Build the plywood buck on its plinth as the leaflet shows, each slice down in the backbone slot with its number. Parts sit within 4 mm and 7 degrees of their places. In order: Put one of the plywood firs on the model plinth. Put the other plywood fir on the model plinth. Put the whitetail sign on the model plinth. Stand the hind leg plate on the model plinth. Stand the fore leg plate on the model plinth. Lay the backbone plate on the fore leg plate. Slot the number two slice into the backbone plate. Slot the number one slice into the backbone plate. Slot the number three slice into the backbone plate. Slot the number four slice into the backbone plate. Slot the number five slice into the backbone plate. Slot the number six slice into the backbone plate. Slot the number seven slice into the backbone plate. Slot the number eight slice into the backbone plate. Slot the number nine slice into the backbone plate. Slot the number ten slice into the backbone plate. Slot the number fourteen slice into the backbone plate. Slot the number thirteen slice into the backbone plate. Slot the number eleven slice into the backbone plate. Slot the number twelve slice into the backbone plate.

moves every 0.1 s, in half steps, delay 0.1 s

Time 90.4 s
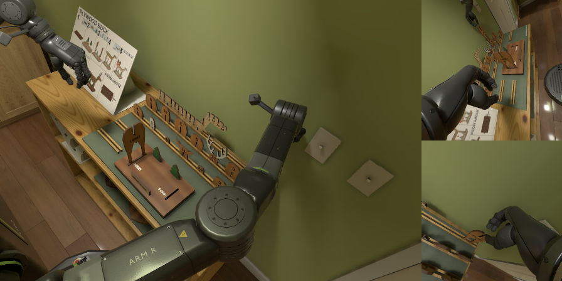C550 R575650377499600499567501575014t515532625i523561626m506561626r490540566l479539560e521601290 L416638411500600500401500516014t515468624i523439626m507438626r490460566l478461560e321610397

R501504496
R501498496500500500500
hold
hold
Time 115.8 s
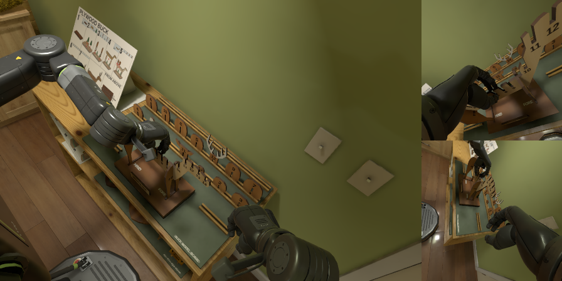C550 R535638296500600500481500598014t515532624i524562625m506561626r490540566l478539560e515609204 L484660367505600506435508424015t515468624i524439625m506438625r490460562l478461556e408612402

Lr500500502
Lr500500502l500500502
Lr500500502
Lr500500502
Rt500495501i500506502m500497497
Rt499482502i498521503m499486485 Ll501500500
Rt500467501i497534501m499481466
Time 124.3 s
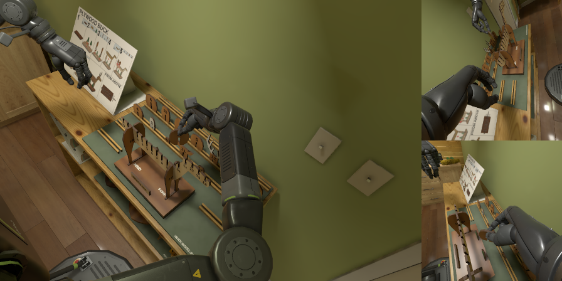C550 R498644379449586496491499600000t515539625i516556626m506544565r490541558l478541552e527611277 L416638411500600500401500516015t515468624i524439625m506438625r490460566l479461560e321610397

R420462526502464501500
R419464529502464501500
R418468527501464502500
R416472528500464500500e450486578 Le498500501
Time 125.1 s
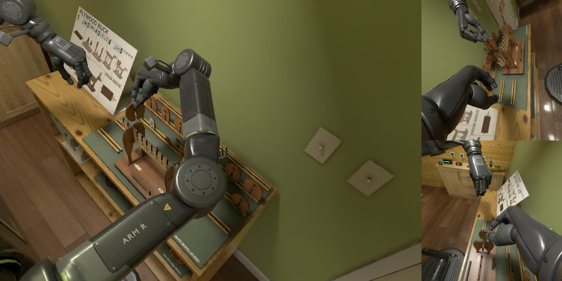C550 R464633390458586473443498582000t515539625i516556626m506544565r490541558l478541552e510606307 L416638411500600500401500516015t515468624i524439625m506438625r490460566l479461560e321610397

R471524507500482500500
R486522502502488499500
R496514499502492499500
R499508496
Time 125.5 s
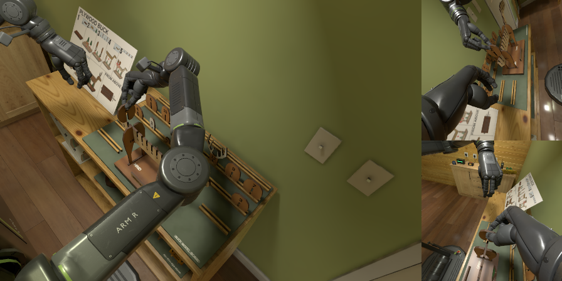C550 R458638392461586469433497575000t515539625i516556626m506544565r490541558l478541552e503609315 L416638411500600500401500516015t515468624i524439625m506438625r490460566l479461560e321610397

R499502496
hold
hold
R501496496498500499500
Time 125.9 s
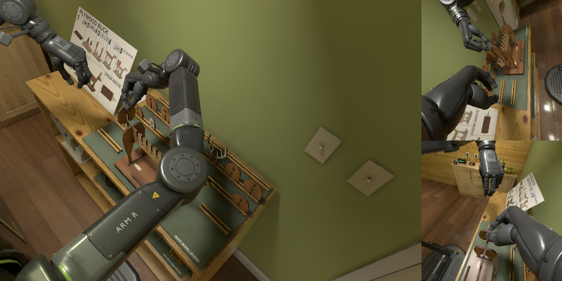C550 R458639392461586468433497574000t515539625i516556626m506544565r490541558l478541552e502610315 L416638411500600500401500516015t515468624i524439625m506438625r490460566l479461560e321610397

R503498495497500497500
R501504496497500497500
R501510496
R501516496
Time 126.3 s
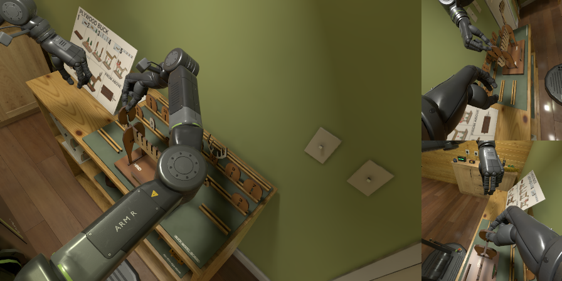C550 R458640392463586466433500574000t515539625i516556626m506544565r490541558l478541552e501610316 L416638411500600500401500516015t515468624i524439625m506438625r490460566l479461560e321610397

R501522496
R501524496
R499524498
R499524498
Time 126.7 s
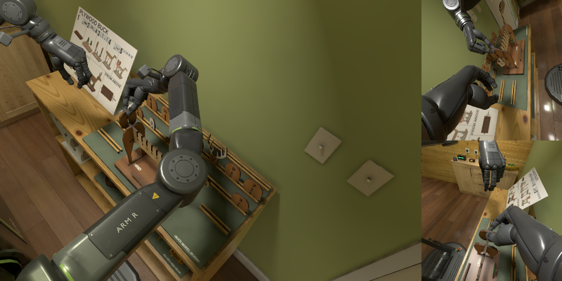C550 R459645392463586466432500574000t515539625i516556626m506544565r490541558l478541552e502612315 L416638411500600500401500516015t515468624i524439625m506438625r490460566l479461560e321610397

R499522496e500506500
R501512496
R501502496
hold
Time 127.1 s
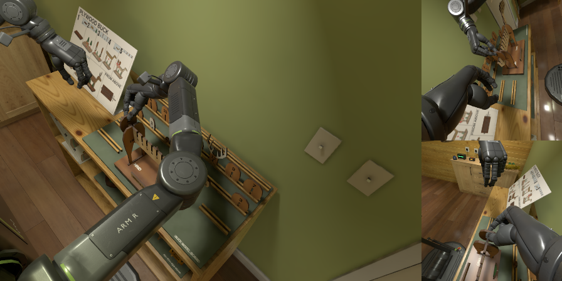C550 R459649392463586466432500574000t515539625i516556626m506544565r490541558l478541552e502614315 L416638411500600500401500516015t515468624i524439625m506438625r490460566l479461560e321610397

hold
R499504498
R499512498
R499518498
R501518498
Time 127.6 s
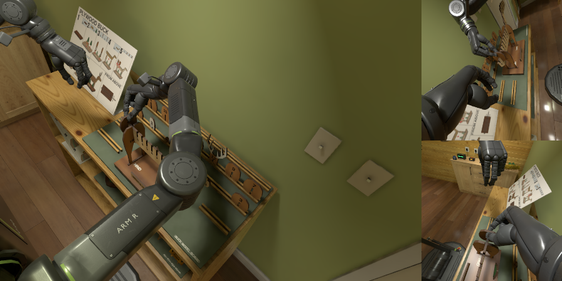C550 R458650392463586466433500574000t515539625i516556626m506544565r490541558l478541552e502615315 L416638411500600500401500516015t515468624i524439625m506438625r490460566l479461560e321610397

R501516496
R499514496t501506498i501494498r500501500
R499508496t500502499i500498499
Rt500499500i500501500r500499500
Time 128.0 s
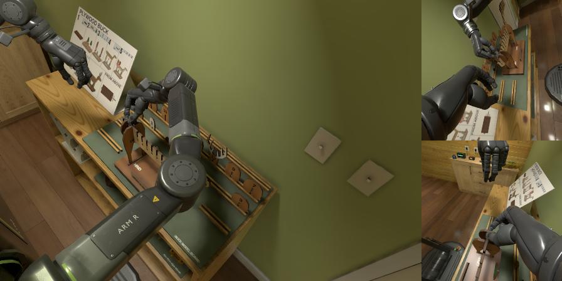C550 R459654392463586466433500574000t515539625i516556626m506544565r490542558l478541552e502617315 L416638411500600500401500516015t515468624i524439625m506438625r490460566l479461560e321610397

Rt500499500i500501500r500499500
Rt500498500i500502500
Rt500497500i500502500
Rt500495500i500504500
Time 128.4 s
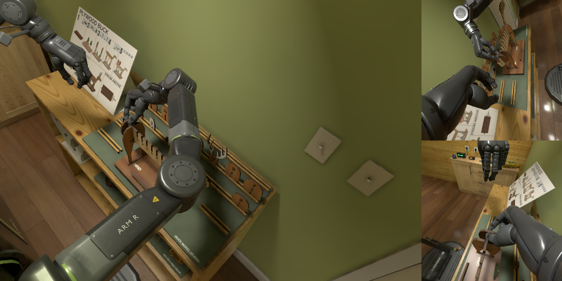C550 R458655392463586466433500574000t515538624i516558626m506544565r490541558l478541552e502617315 L416638411500600500401500516015t515468624i524439625m506438625r490460566l479461560e321610397

Ri499502500
Rt499496500
Rt499497500
hold
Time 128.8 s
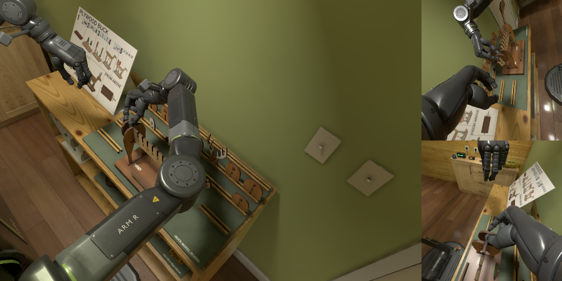C550 R458655392463586466433500574004t515534624i515561626m506544565r490541558l478541552e502617315 L416638411500600500401500516015t515468624i524439625m506438625r490460566l479461560e321610397

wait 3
Rt499499501
R501498496
Rt499500501
hold
R501500496
hold
hold
Lt500504501i500493502m500504498
Rt499498500 Lt499518502i498479503m499514485
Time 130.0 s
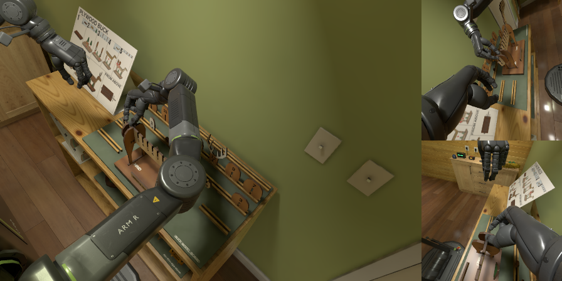C550 R459655392463586466433500574003t515534625i515560626m506544565r490541558l478541552e502617315 L416638411500600500401500516015t515468624i524439625m506438625r490460566l479461560e321610397

Lt500533501i496466501m499518468
Lt501537498i493465497m500511459
Rt499498500 Lt501527496i494477495m501502469
Li495490497m501500484
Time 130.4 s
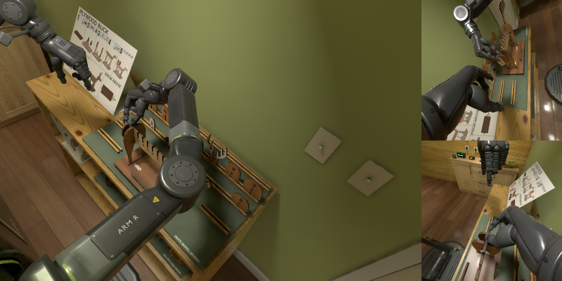C550 R459655392463586466433500574003t515534625i515560626m506544565r490541558l478541552e502617315 L416638411500600500401500516053t515499626i520404627m505457592r490460566l479461560e321610397

Lm501500493
hold
hold
hold
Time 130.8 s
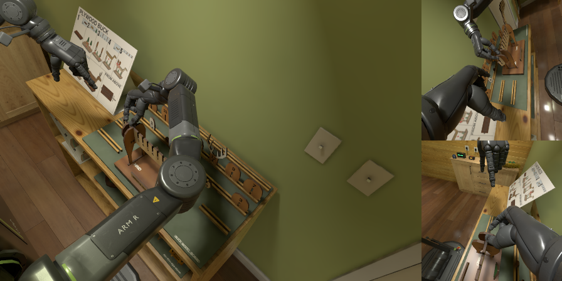C550 R459655392463586466433500574003t515534624i515560626m506544565r490541558l478541552e502617315 L416638411500600500401500516072t515512623i515394624m507456574r490460566l479461560e321610397

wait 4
R504478493500502500500t499496500i500501500m500500502r500500502l500499502 L520506504500492500500t500490502i500503501
R508458485501504498500m500499505l500500503 L541514512500482500500t500484502i500509502
R525450465503506495500t500499500r500499506l500499503 L562528517500474500500t500484501i500512501
R543458443504508493500m500500502e560470438 L573540520500468500500t500488500i500514500e546502528
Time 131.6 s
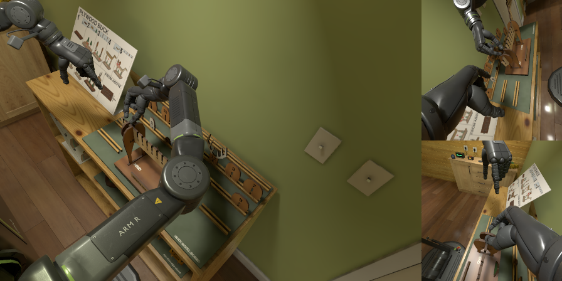C550 R460649390463587467434500575007t514531624i516562626m506543568r490541560l478541554e504615314 L422641413500600499400500507057t515501625i515401625m507456574r490460566l479461560e324610399

R557462426505512490500t501502500m500500502r500500504l500500502e571468418 L580550522502462499500t500489500i500511500e554502527
R562466416505512490500m500500502r500500502l500500502e568474406 L583554525502460499500t500487500i500512500
R561470412505512490500m500500502r500500502e558482403 L580558524502460499500t500485500i500513500
R562472414507512488500m500500502l500500502e551478401 L581562526502460499500i500512500
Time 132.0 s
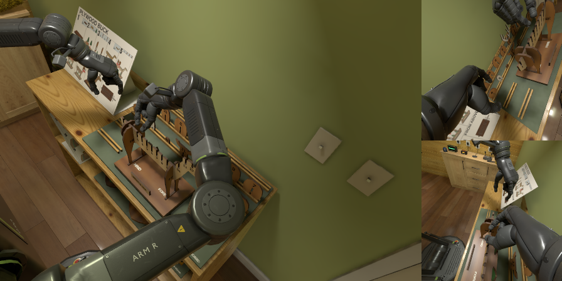C550 R472642375467591474441502580005t515532624i516562626m506543571r490540565l478540557e518610297 L439652419500600499402500480033t515485625i515418625m507456574r490460566l479461560e336611405

R564478414505514488500m500500502e544482397 L579566526502460499500t500491500i500512500
R564478414505514488500m500500502l501500501e534482400 L579562526502460499500t500492500i500512500
R565480411505512488500m500500502e527490398 L577566525502460499500t500491500i500511500
R565484411505512488500l501499501e519490398 L574570523502460499500t500497499i500505499
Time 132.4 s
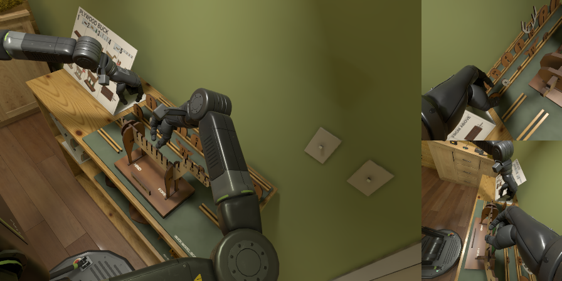C550 R486638358474595481449503586005t515532624i516562626m506543573r490540566l478540558e528606275 L456666425500600499412499453013t515473625i515433626m507456574r490460566l479461560e353615410

R566484413505512490500 L565564520502464499500t500499500i500502500
R563486412505512490500 L551562516502468499500i500501500
R563484412505512488500 L535550510504474499500t500494499i501507499m500500499r500500499l500500499
R564488414505512488500 L518540505502482499500t500498500i500502500m499500500r500499500l500500501
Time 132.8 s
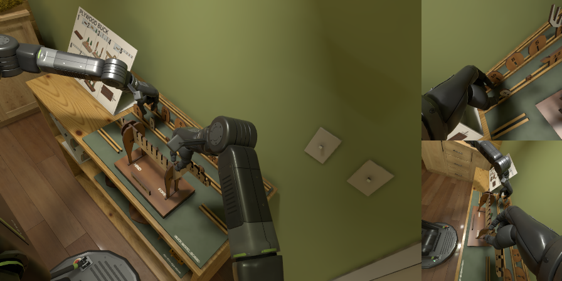C550 R501635340480597488458503591005t515532624i516562626m507543574r490540566l479539559e531605252 L469679429500600499426499433009t515470624i515438625m507456574r490460566l479461560e369622411

R562490416505512488500e485500404 L507522502502490499500t500497499i500502499l501500500
R564492414505512488500e480502406 Lt500501501i500497501m500500501r500500501l500500501
R562492414503512489500e475504411 L498500499
R562496414503512489500
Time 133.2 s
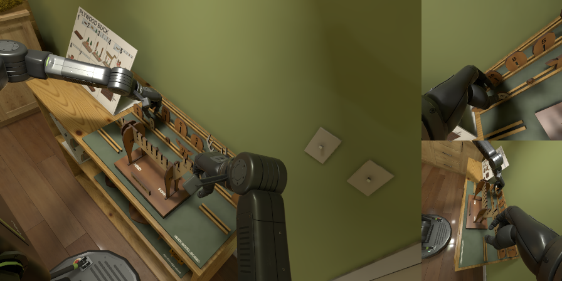C550 R515634322487599493467502594005t515532624i516562626m507543574r490540566l479539559e528605231 L471684430500600500431500428005t515468624i516440625m506456574r490460566l479461560e374625411

R562498416505512488500
R561500419505512488500 Ll500500499
R553506427503512491500
R544510439503510491500
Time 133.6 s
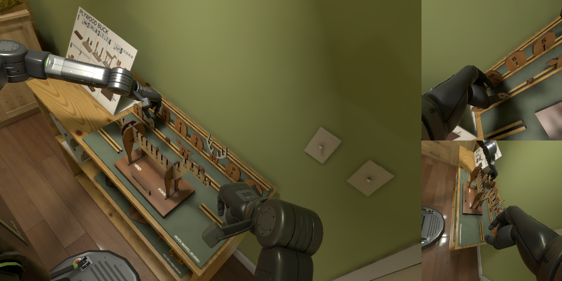C550 R529634304495600498476501597005t515532624i516562626m507543574r490540566l479539559e521608213 L471684429500600500431500428006t515468625i516438626m506456575r490460566l478461560e374625411

R532516455502508493500
R518518471501504496500
R507512488501502496500
hold
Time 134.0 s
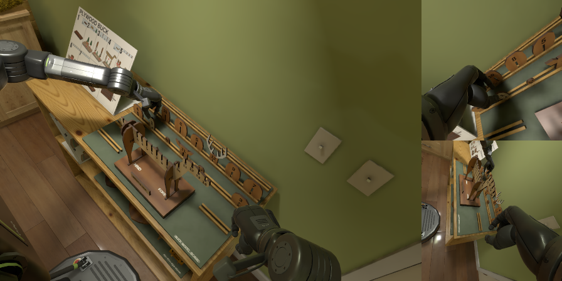C550 R535638296499600500481500598005t515532624i516562626m507543574r490540566l479539559e515610205 L471684429500600500431500428006t515468625i516438626m506456575r490460566l478461559e374625411

hold
hold
hold
R496498501
R495496504 L496498501
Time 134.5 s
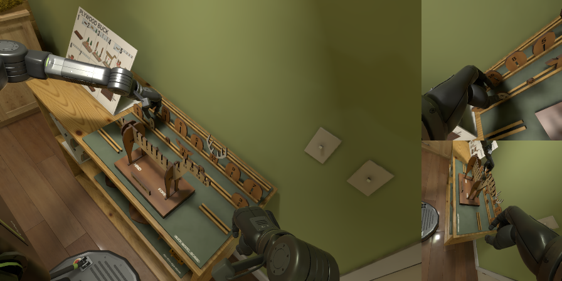C550 R535638296500600500481500598005t515532624i516562626m507543574r490540566l479539559e515610204 L471684430500600500431500428006t515468625i516438626m506456575r490460566l478461559e374625411

hold
hold
hold
L498512501498498501500
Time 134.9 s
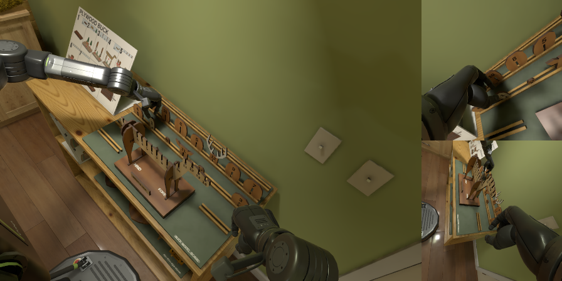C550 R535638296500600500481500598005t515532624i516562626m507543574r490540566l479539559e515610204 L470684430500600500431500428006t515468625i516438626m506456575r490460566l478461559e374625411

L498526501
L498532499
L498524499
L496514499
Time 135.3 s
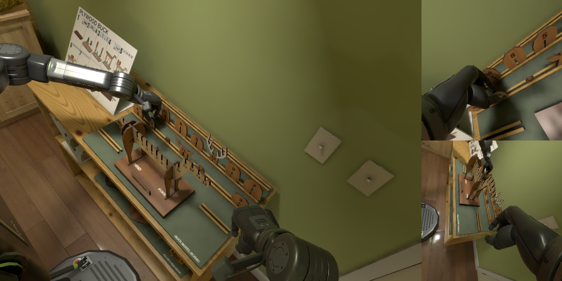C550 R535638296500600500481500598005t515532624i516562626m507543574r490540566l479539559e515610204 L470689430499600499431499427006t515468625i516438626m506456575r490460566l478461559e374627410

hold
hold
Lt500495500i500504500
Lt500493500i500506500
Lt500493500i501506500
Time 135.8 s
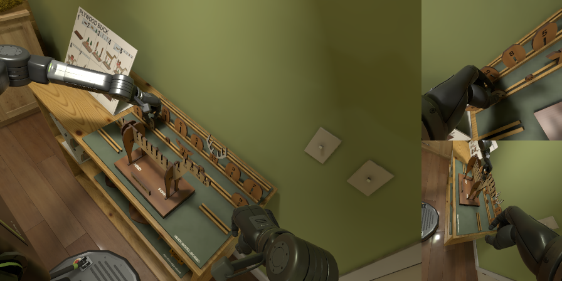C550 R535638296500600500481500598005t515532624i516562626m507543574r490540566l479539559e515610204 L470690430499600499431499427005t515467625i516439626m506456575r490460566l478461559e374628410

Lt500494500i501506500
Lt500497499
Lt500494497i501507497m500500499r500500499
Lt500491496i501509496m500500497r500500497l501500497
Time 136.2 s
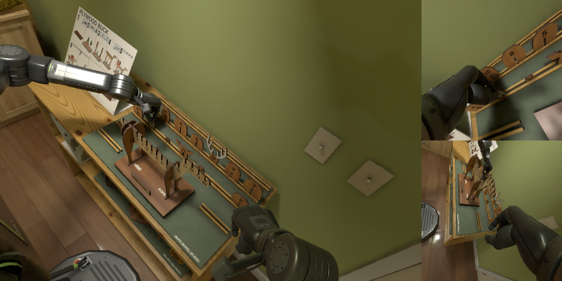C550 R535638296500600500481500598005t515532624i516562626m507543574r490540566l479539559e515610204 L470690430499600499431499427000t515462625i516444627m506456575r490460566l478461559e374628410

Lt501491497
Lt501490497i501509497m500500497r500500497
L498494499m500500497r500500497l501500498
L498478501m500500497r500500497l500500498
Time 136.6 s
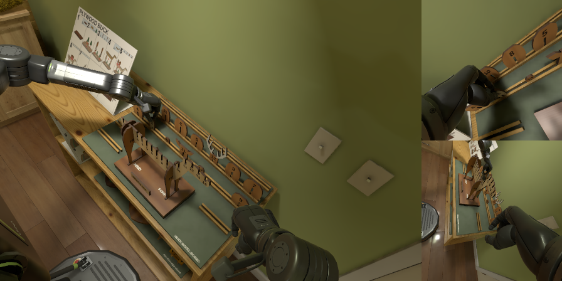C550 R535638296500600500481500598005t515532624i516562626m507543574r490540566l479539559e515610204 L470690430499600499431499427000t515461624i516445626m506456571r490460563l479461557e374628410

L498458501499502498500
L497442497499514498500t501491498m500500497r500500497l500499498e485468507
R496498499 L494436494499528498500
L493436490499536498500
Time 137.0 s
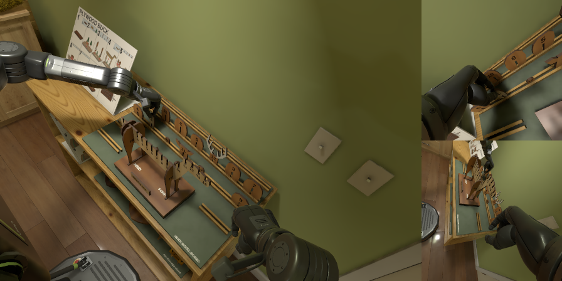C550 R535638296500600500481500598005t515532624i516562626m507543574r490540566l479539559e515610204 L470683430500600499428500430000t515461624i516445626m506456568r490460560l479461554e373625411

L490438486499538498500m500500497r500499499l500499499
L488438483499538498500
L487438479499538498500
L487440477499538498500r500499499
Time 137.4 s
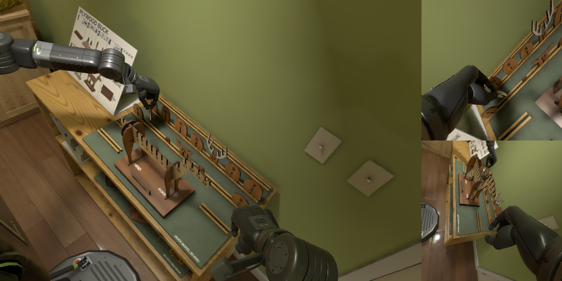C550 R535638296500600500481500598005t515532624i516562626m507543574r490540566l479539559e515610204 L469670427501600499412501452000t515461625i516444626m507456565r490459558l478459553e367619412

L486440475499538498500
L486442473499536498500
L484442469499538498500
L482446470499538498500e487480500
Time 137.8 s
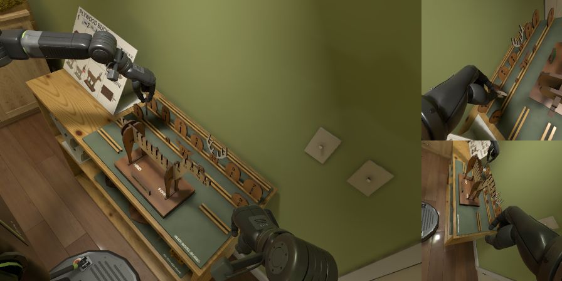C550 R535638296500600500481500598005t515532624i516562626m507543574r490540566l479539559e515610204 L466657421502600499402502478000t515461625i516444626m507456564r490459558l478459552e363615412

L482446468499538498500
L481450466499536498500
L481450464499538498500
L481450464499538498500
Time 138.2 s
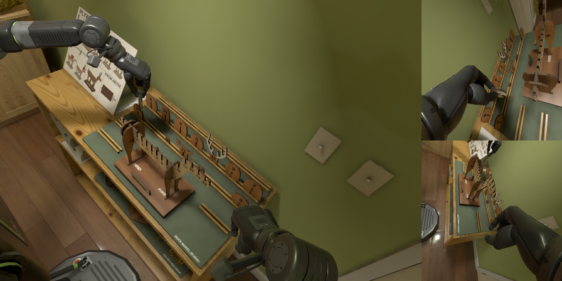C550 R535638296500600500481500598005t515532624i516562626m507543574r490540566l479539559e515610204 L463646414504600498400504506000t515461625i516444626m507456564r490459558l478459552e361612412

L480450460499538498500
L477454459498538499500
L476460455498538499500
L477472451499536498500
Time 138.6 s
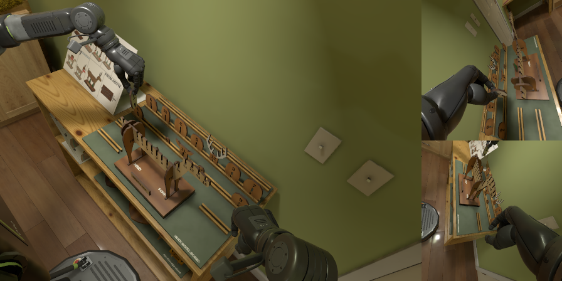C550 R535638296500600500481500598005t515532624i516562626m507543574r490540566l479539559e515610204 L459636406504600497406505533000t515461625i516444626m507456564r490459558l478459552e360610412

L477486451499536498500
L481508464500532500500
L487526479500526500500e500510500
L493528490500518500500
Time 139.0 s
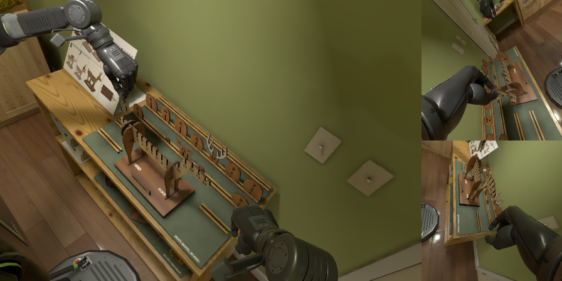C550 R535638296500600500481500598005t515532624i516562626m507543574r490540566l479539559e515610204 L455634397505600496417506556000t515461625i516444626m507456564r490459558l478459552e360611412

L497518497498512499500
L498508501
L498502501500502500500
Lt502491497r499499500
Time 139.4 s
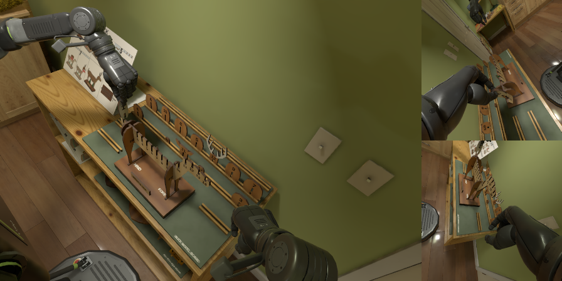C550 R535638296500600500481500598005t515532624i516562626m507543574r490540566l479539559e515609204 L454638395505600495423507564000t515461625i516444626m507456564r490459558l478459552e361613412

hold
hold
L499500502504500505500
L497504503507500508500
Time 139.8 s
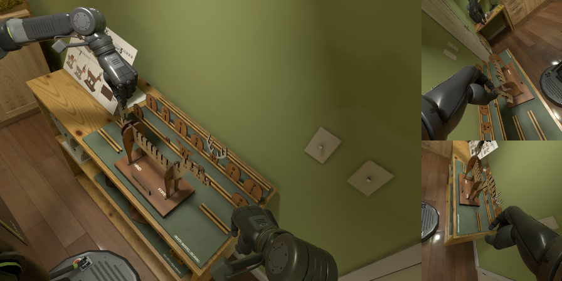C550 R535638296500600500481500598005t515532624i516562626m507543574r490540566l479539559e515609204 L454638395505600495424507564000t515461625i516444626m507456564r490458558l478459552e361613412

L498508501
L498512501
L496516501501502502500
L496520501
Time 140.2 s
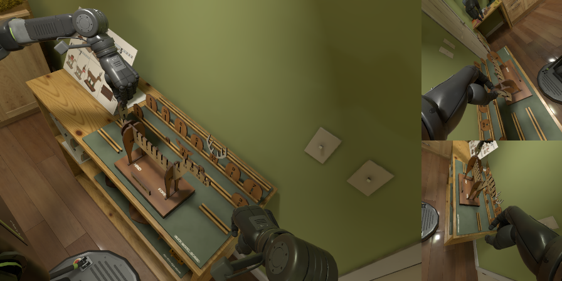C550 R535638296500600500481500598005t515532624i516562626m507543574r490540566l479539559e515609204 L454640396501600498423502564000t515461625i516444626m507456564r490458558l478459552e362612412

L498520499500500500500
L498520499
L498520501
L498518501
